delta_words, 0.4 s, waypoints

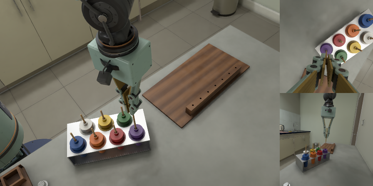R -77 583 408, 0 100 0, -83 0 56, 4. Base. Camera 1633, -7 79 61, 100 9 0

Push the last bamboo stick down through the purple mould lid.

R down 60 tipaway 0 close 4 B499500500
